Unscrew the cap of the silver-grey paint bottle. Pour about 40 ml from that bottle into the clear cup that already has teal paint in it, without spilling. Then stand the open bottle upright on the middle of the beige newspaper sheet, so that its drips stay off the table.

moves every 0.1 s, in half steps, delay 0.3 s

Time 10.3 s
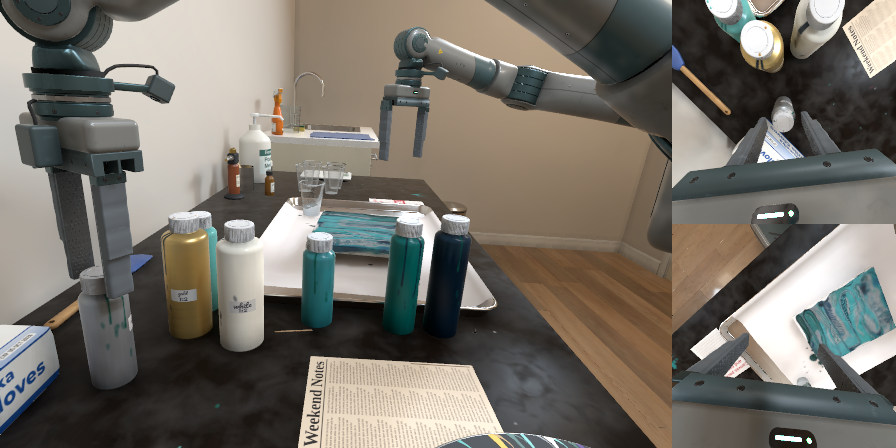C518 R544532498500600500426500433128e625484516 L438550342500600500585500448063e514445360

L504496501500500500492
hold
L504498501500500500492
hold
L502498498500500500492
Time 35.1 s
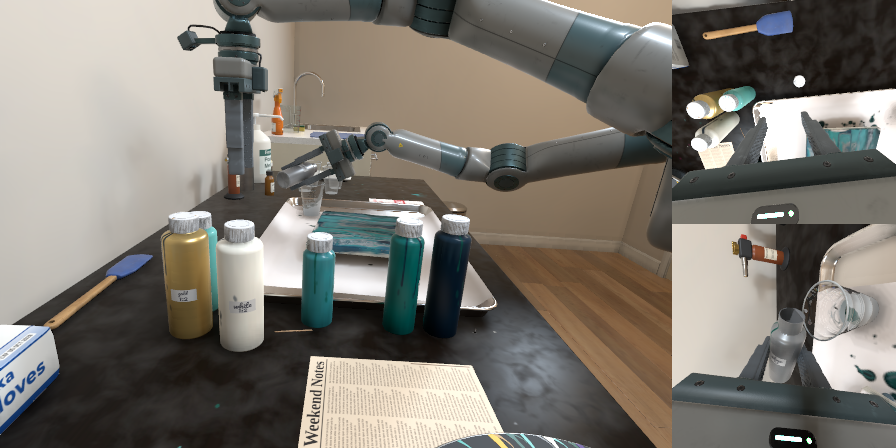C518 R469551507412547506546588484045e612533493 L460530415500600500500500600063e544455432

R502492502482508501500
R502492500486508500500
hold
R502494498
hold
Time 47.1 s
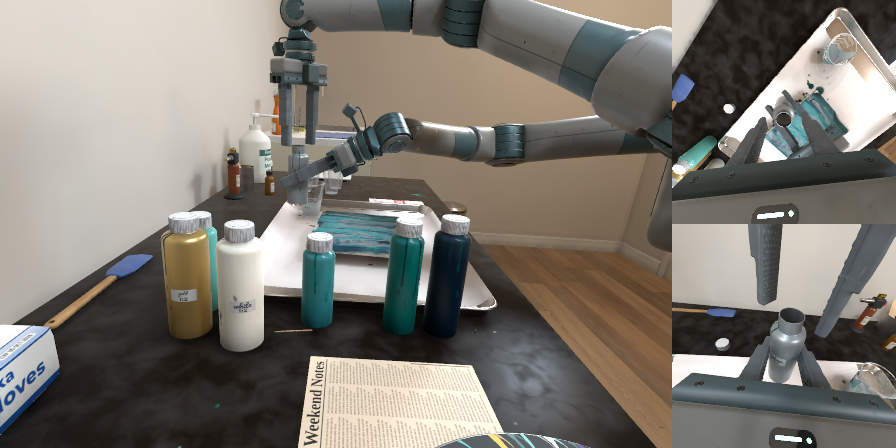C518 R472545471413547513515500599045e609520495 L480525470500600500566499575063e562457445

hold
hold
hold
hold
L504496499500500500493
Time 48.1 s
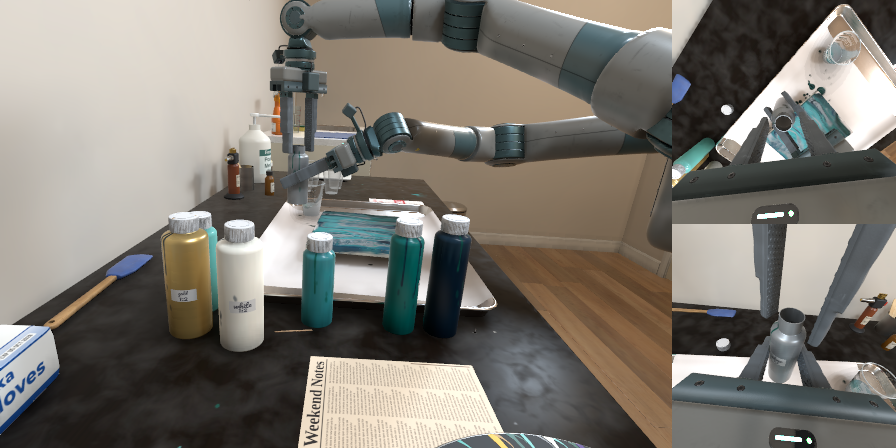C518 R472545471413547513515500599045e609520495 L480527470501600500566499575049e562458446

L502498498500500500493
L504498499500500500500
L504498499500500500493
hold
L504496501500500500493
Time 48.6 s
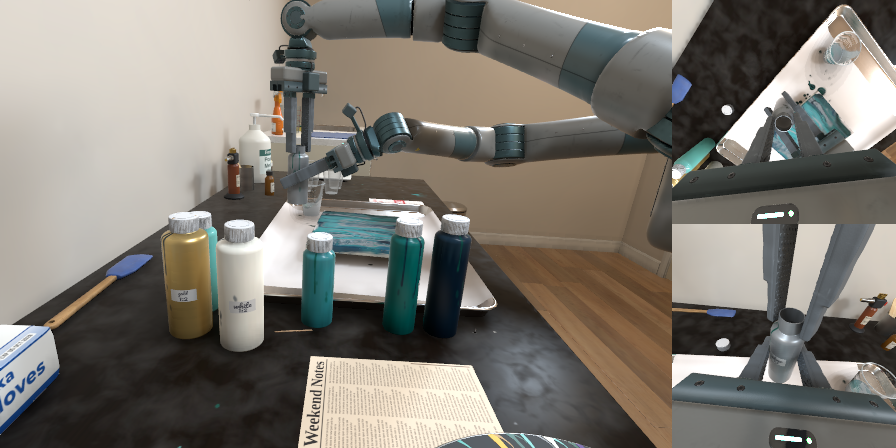C518 R472545471413547513515500599045e609520495 L480527470500600500566500575035e562458446

hold
L504498499500500500493
L504498499
hold
hold
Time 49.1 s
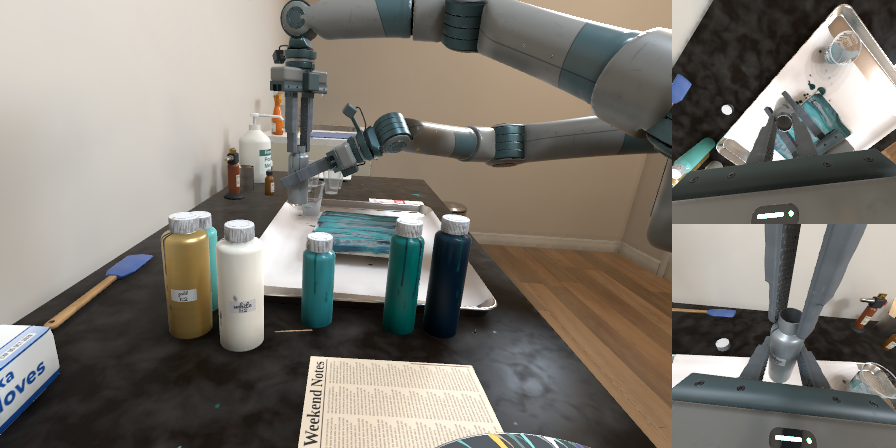C518 R472545471413547513515500599044e610520495 L480527470500600500566500575028e562458446

hold
hold
hold
hold
hold
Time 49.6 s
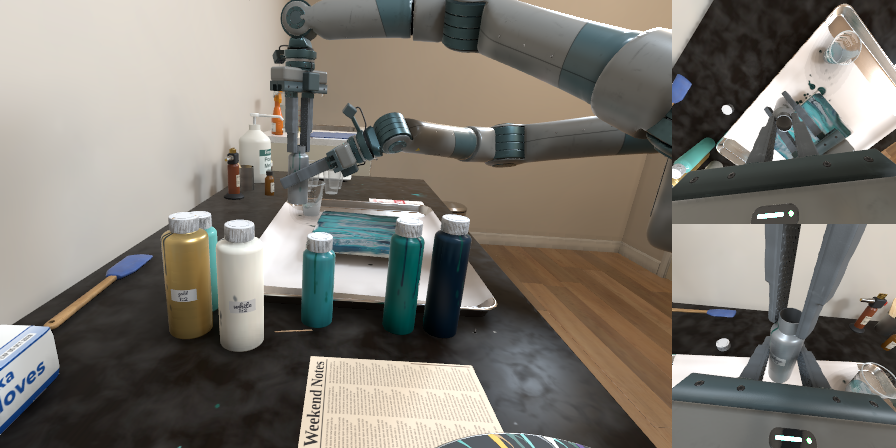C518 R472545471413547513515500599045e610520495 L480527470500600500566500575028e562458446

R504496501500500500540
R504496501500500500540
R502498500500500500536
hold
R502498498 L502496498500500500504
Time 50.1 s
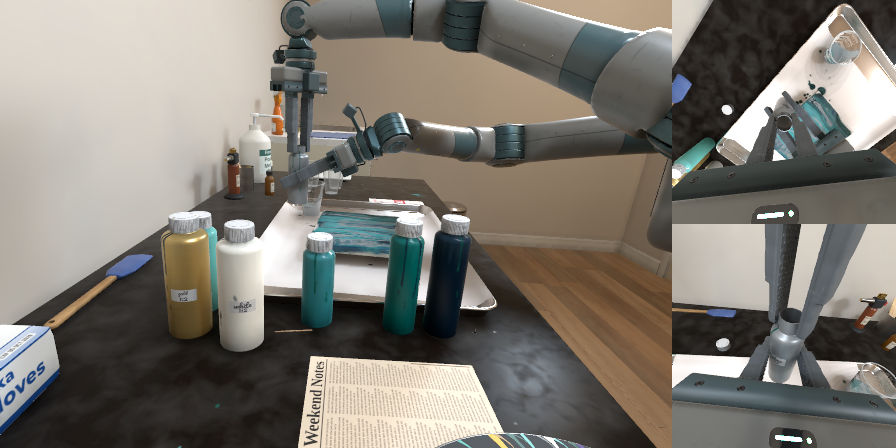C518 R472545471413547513515500599066e610520496 L480528470500600500566500575028e562458446

hold
R506496499
R514496498e505496509
R527494498
R546492493 L504490490
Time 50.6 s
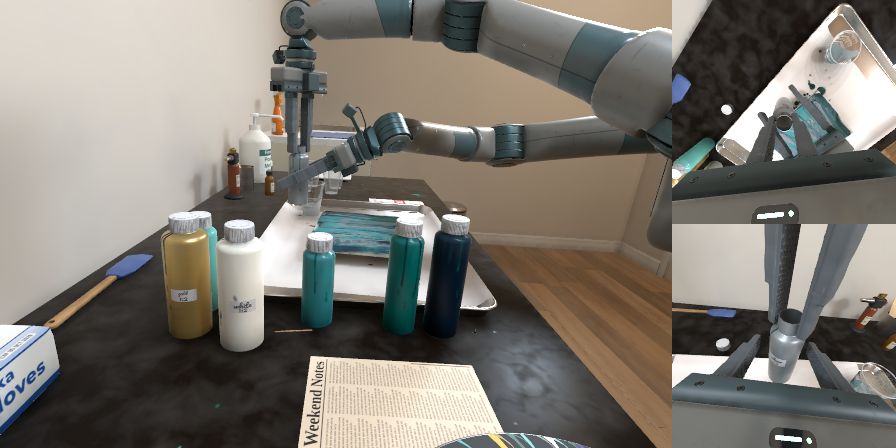C518 R472545471413547513515500599087e610520495 L480528470500600500566500575029e562458446

R566490492 L505482479500496502500
R587484487 L507468459500492502500
R600478485 L507456442500488500500
R596472485 L507442420500486500500
R583470487 L507434404500484500500
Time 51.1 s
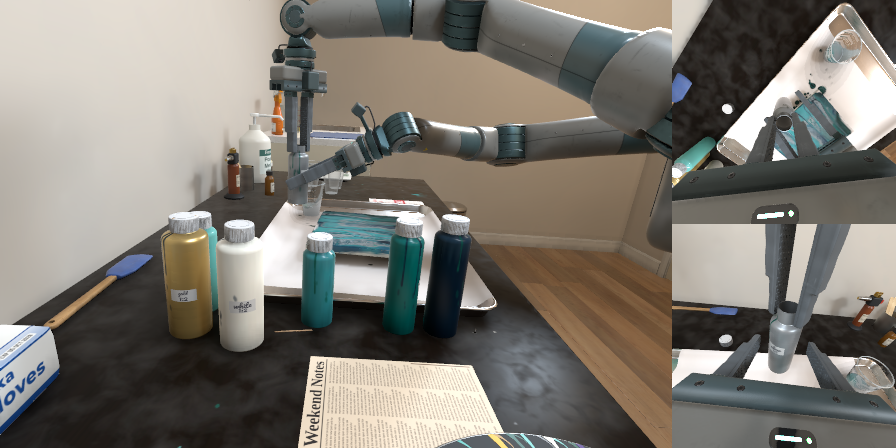C518 R481544470413547513515500599087e615521503 L480526468500600500565500576029e564457446

R560472491e522488528 L509430394500480500500
R541478494 L512430388500478500500
R523486498 L514436385498478500500
L517444381498478500500e504454472
L521456380498478500500
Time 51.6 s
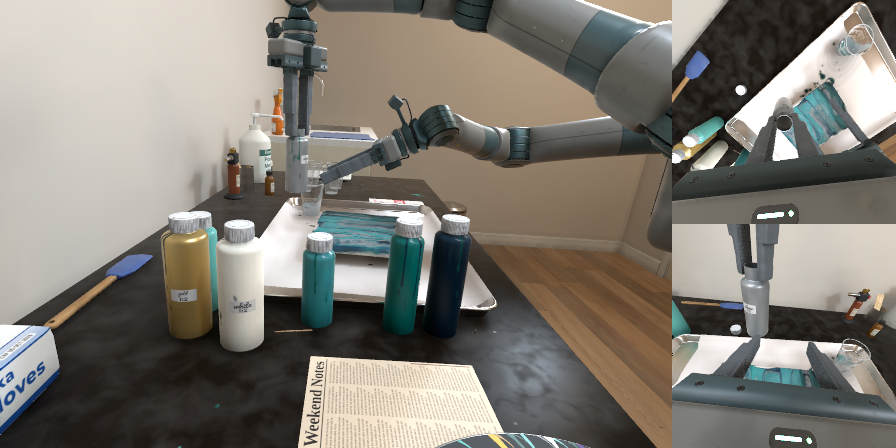C518 R498539467412546513515500599087e622520511 L481514450500600501556499583029e567446442

L524464376498476500500
L530478373498476500500
L532486373498474500500
L538494374500474500500
L540496375500474500500
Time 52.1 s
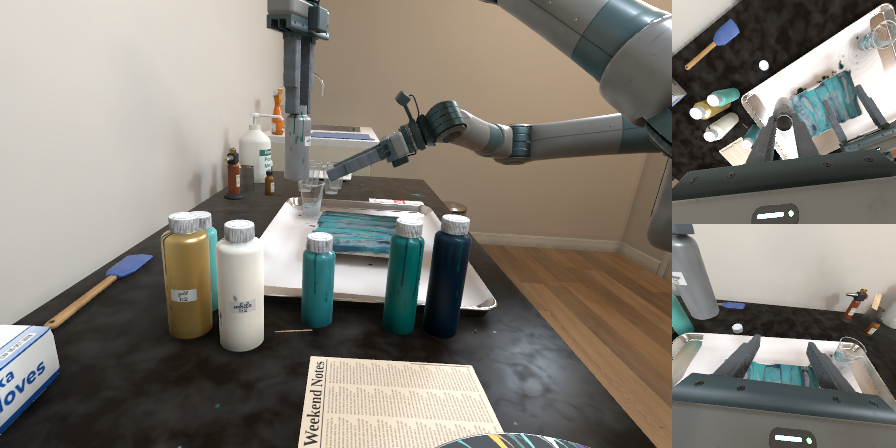C518 R500538467413547513515500599087e623520511 L484504423500600501541500591029e569437436

L544498375498476500500e494474475
L546498376498476500500
L550498378498476500500
L554502379498474500500
L557514383498474498500
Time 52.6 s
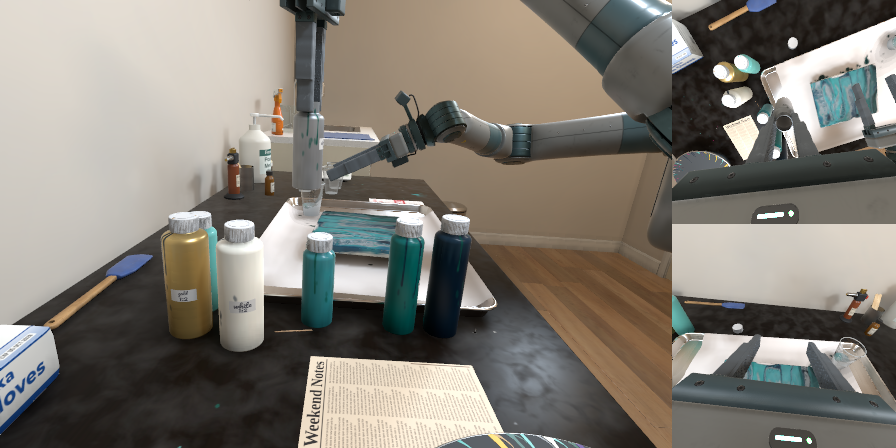C518 R500538467413547513515500599087e623520511 L492503396500600501522499597029e569430431

L560526388498476498500
L562540392498478500500
L561552398498478500500e468490469
L560562404498478500500e463494468
L559570408500480500500
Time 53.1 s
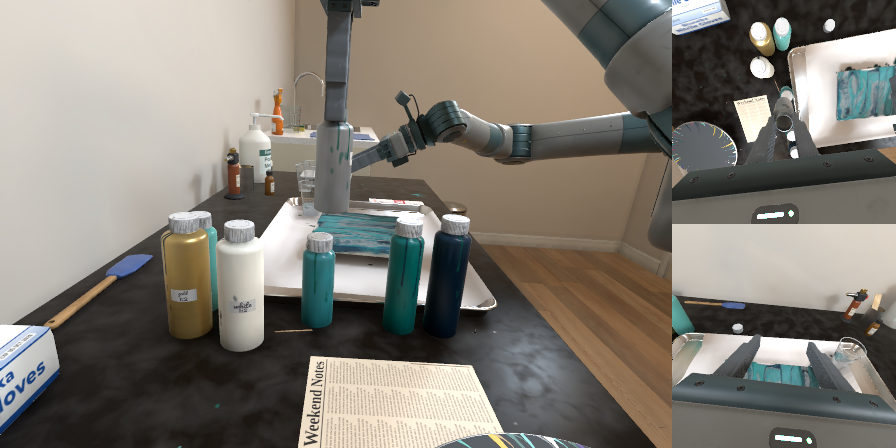C518 R500538467413547513515500599087e623520511 L503506370500600501504499600029e565426425

L558578414500480500500
L558582418498482500500
L555588424498482500500
L549590431498484500500
L536588451
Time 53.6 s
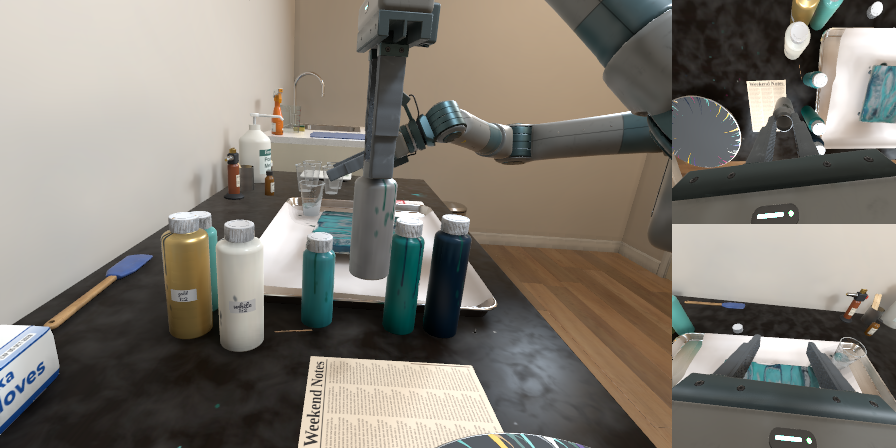C518 R500538467413547513515500599087e623520511 L515521350500600501488499599029e555424416

L523582469500494500500
L512564488
R504498501500502500500 L507544495
L504522501
hold
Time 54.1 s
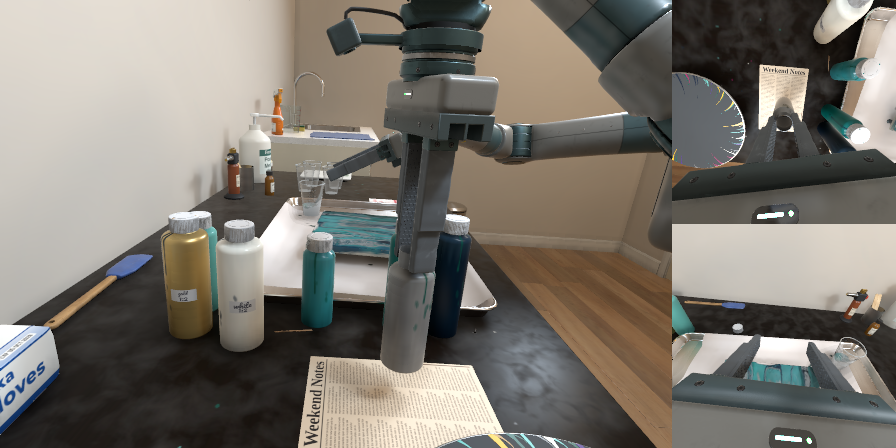C518 R500538467413547513515500599087e623520511 L522541338500600500479500598029e542428406

hold
hold
hold
hold
R502498500 L502498500
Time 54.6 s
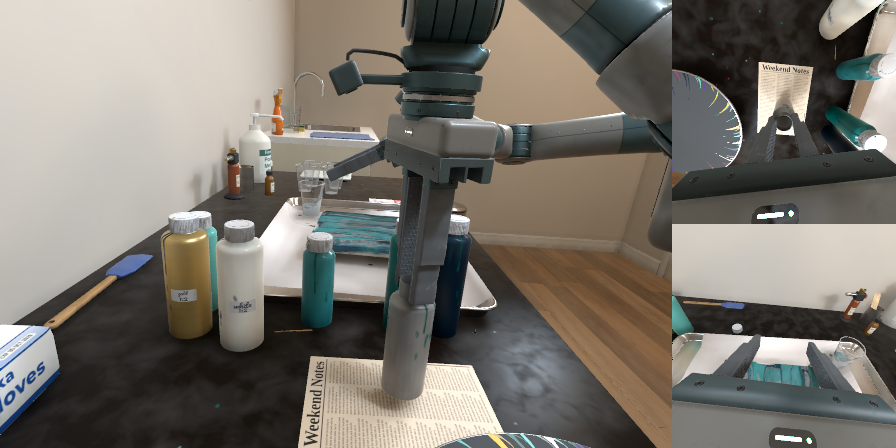C518 R500538467413547514516500599087e623520511 L523545338500600500479500598029e540429405

L500498500
hold
R502498500
hold
hold
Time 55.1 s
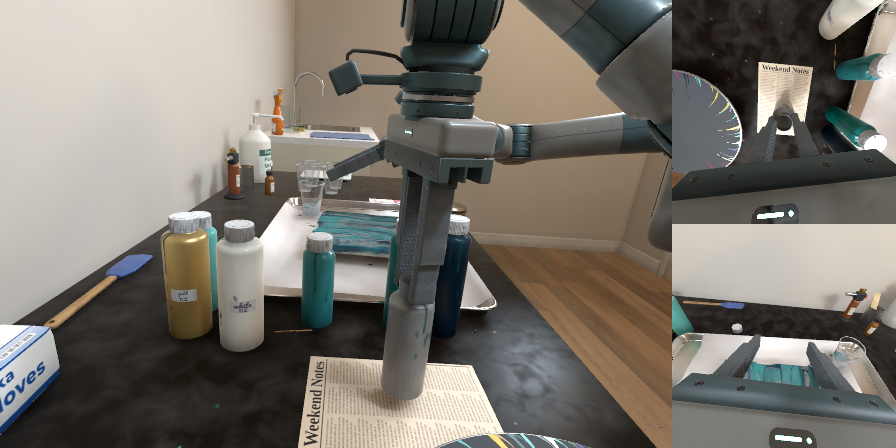C518 R500538467413547514516500599087e623520511 L523546338500600500479500598029e540430405

hold
hold
hold
L505506497
L505514493
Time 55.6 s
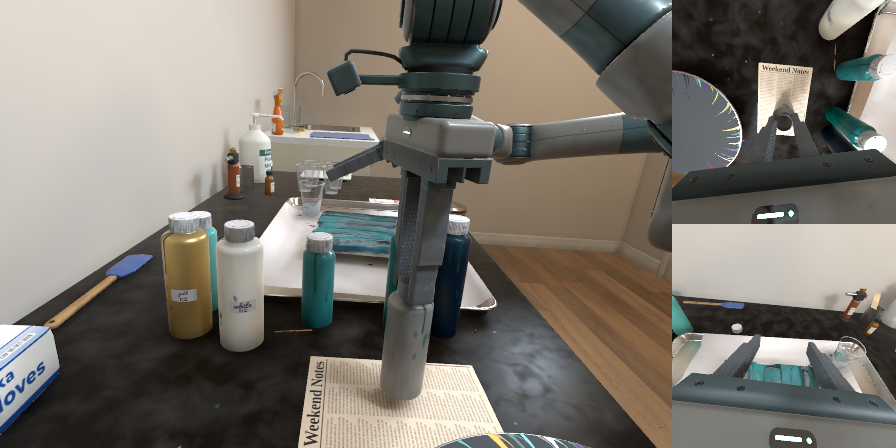C518 R499538467413547514516500599087e623520511 L522546338500600500479500598029e540430405

L504518490e483508489
L503518492e485508492
L503516496e486510496
L504516499498500500500e490512500
hold
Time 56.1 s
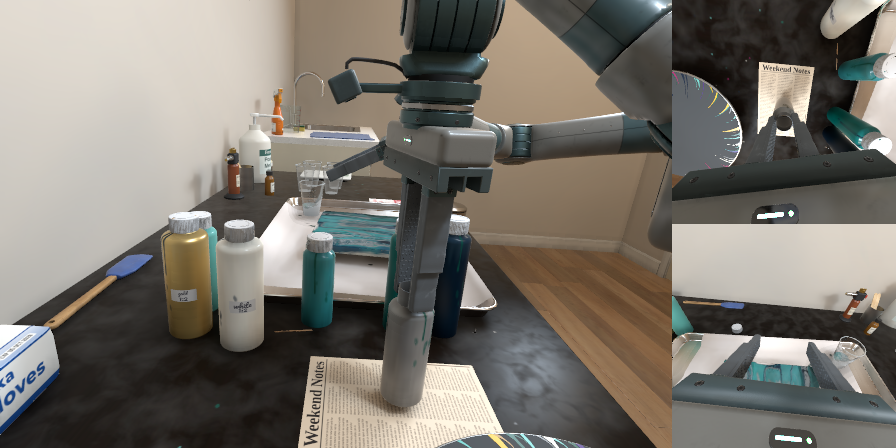C518 R499538467413547514516500599087e623520511 L523548337500600500479500598029e537430403

hold
hold
hold
L502498500500500500500
hold
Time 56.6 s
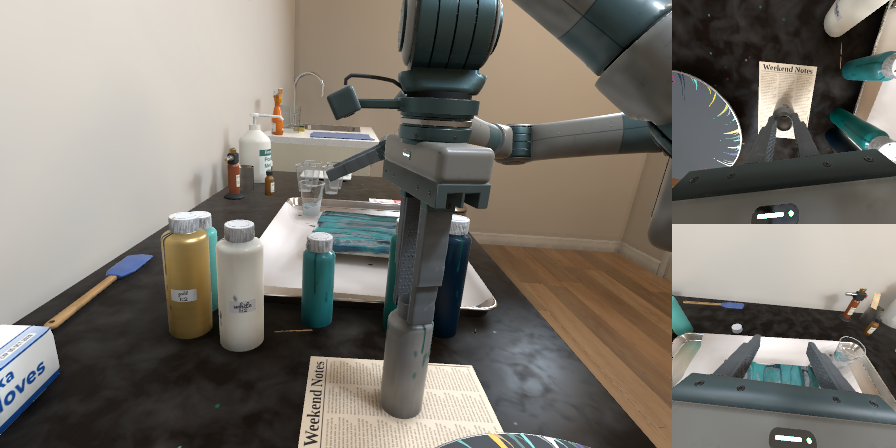C518 R500538467413547514516500599087e623520511 L523550337500600500479500598029e536431402

hold
hold
hold
hold
hold
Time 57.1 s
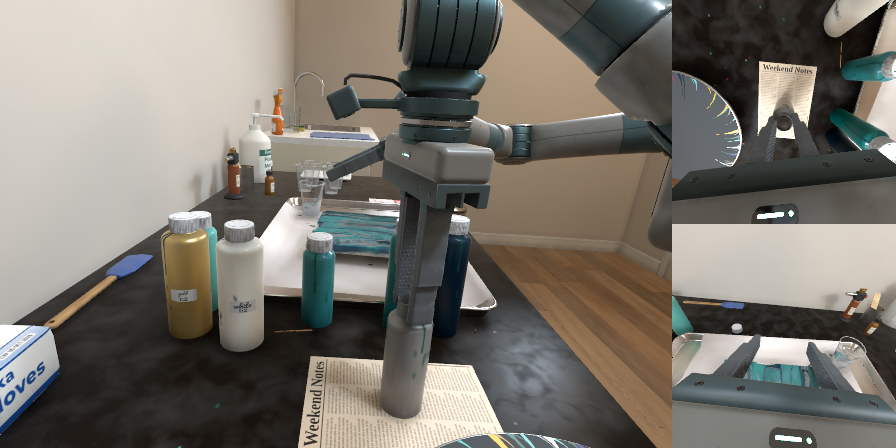C518 R499538467413547514516500599087e623520511 L523550337500600500479500598029e536431402

hold
L502498500500500500535
hold
hold
hold
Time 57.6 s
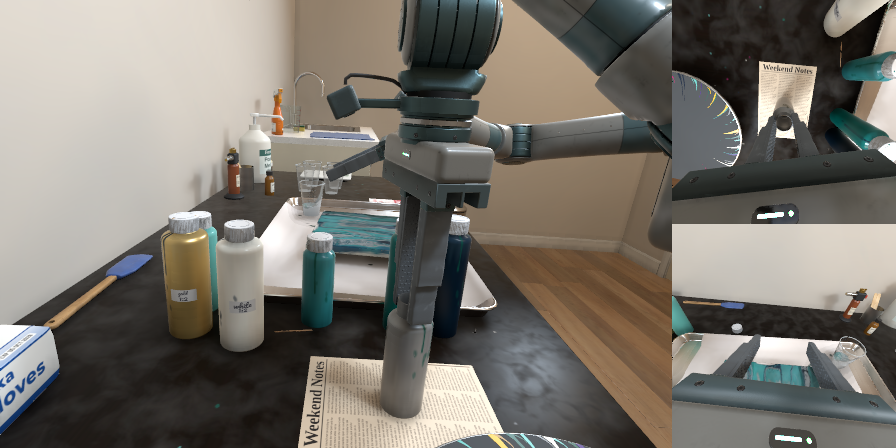C518 R500538467413547514516500599087e623520511 L523550337500600500479500598029e536431402

hold
hold
hold
L504492499
L504484499
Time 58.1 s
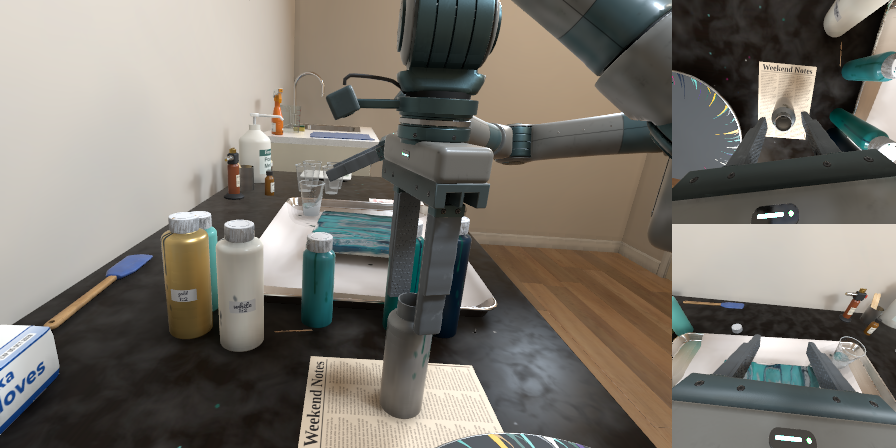C518 R500538467413547514516500599087e623520511 L522550337500600500479500598064e536431402

L504470499
L502458500
L502442500
L502426500
L502416498
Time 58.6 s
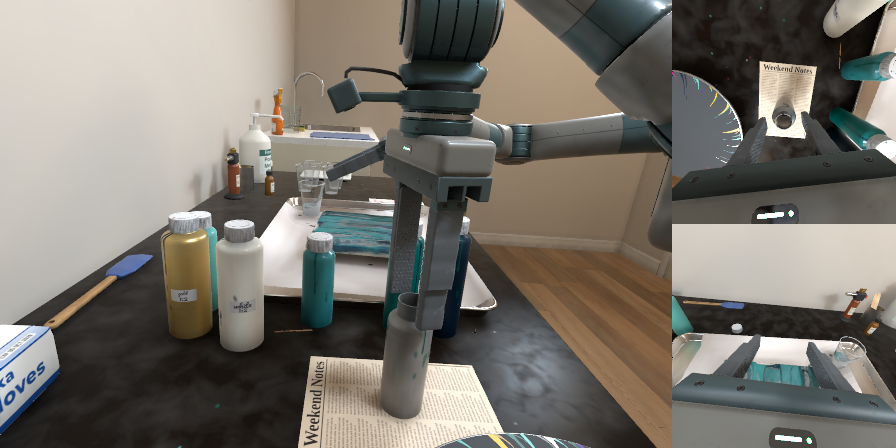C518 R499538467413547514516500599087e623520511 L523548337500600500479500598064e539429403

L504414499
L504428499
L502444500
L502466500
hold
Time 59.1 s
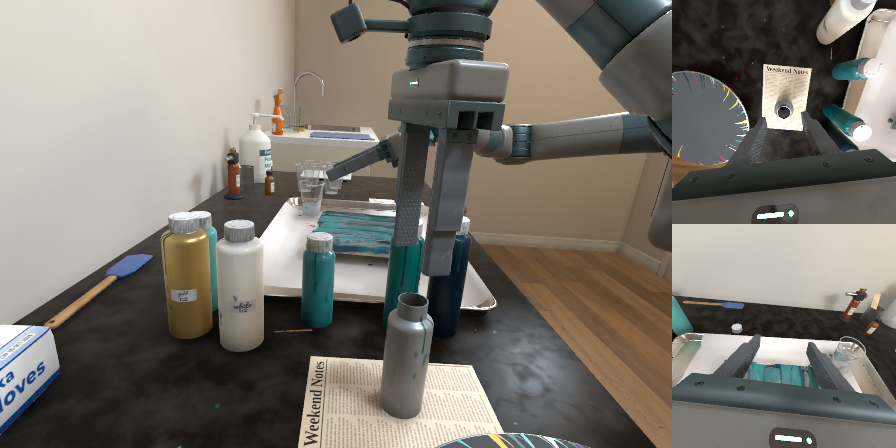C518 R500538467413547514516500599087e623520511 L523532337500600500479500598064e548424408

hold
hold
hold
hold
hold
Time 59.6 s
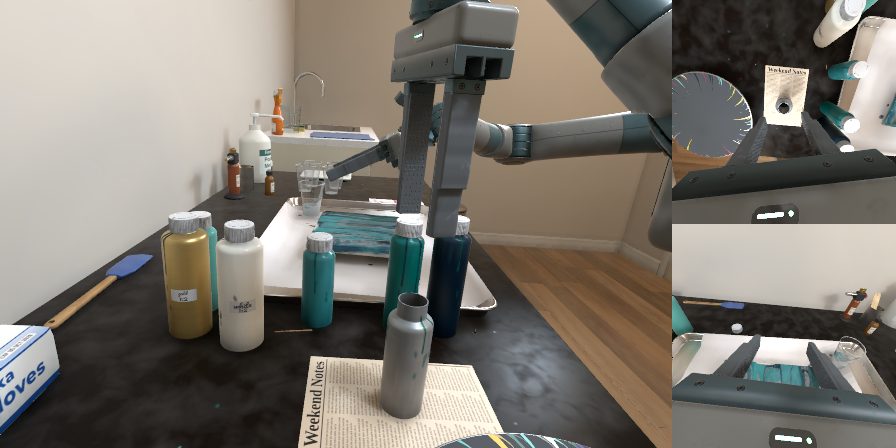C518 R499538467413547514516500599087e623520511 L523526337500600500479500598064e550423408

hold
hold
hold
hold
hold
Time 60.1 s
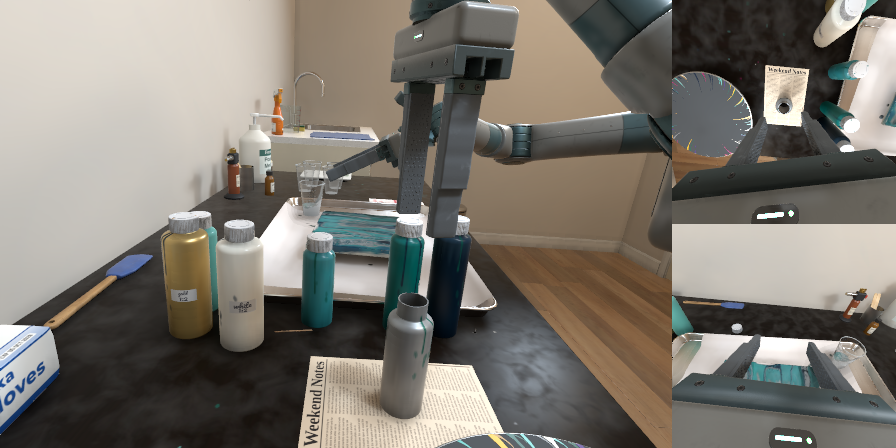C518 R500538467413547514516500599087e623520511 L523526337500600500479500598064e550423408

hold
hold
hold
hold
hold
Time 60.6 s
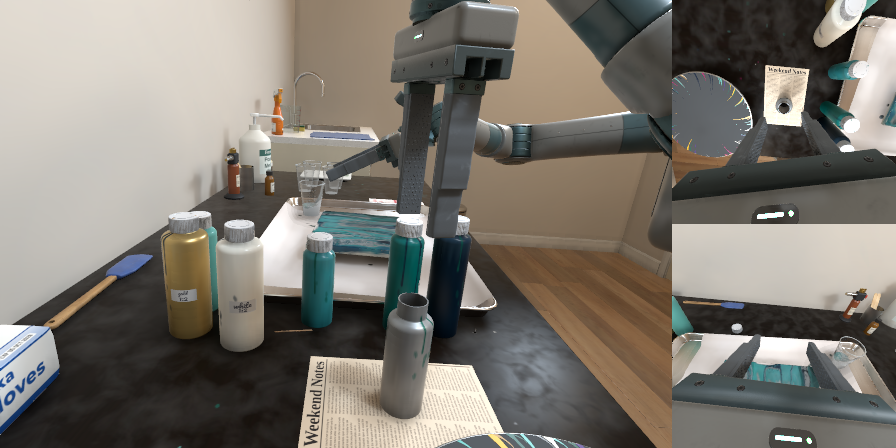C518 R500538467413547514516500599087e623520511 L523526337500600500479500598064e550423408

hold
hold
hold
hold
hold
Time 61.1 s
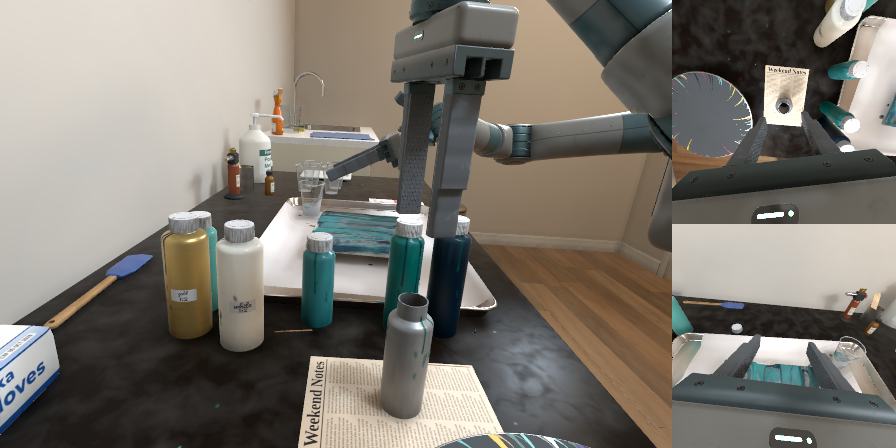C518 R500538467413547514516500599087e623520511 L523526337500600500479500598064e550423408

done
